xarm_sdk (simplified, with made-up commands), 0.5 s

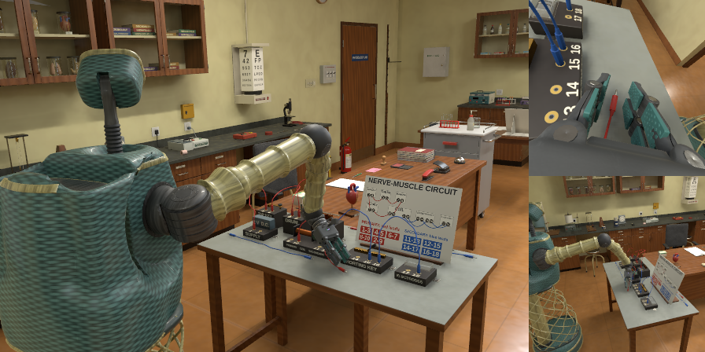R 740 -436 54, -44 -68 -59, -83 55 -1, 33. Base. Camera -907 -936 817, 87 43 -24, 44 -90 -4
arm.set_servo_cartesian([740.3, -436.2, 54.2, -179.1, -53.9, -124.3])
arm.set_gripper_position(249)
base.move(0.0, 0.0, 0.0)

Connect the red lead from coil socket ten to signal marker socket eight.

arm.set_servo_cartesian([733.9, -438.6, 31.0, -179.1, -53.9, -124.3])
arm.set_gripper_position(137)
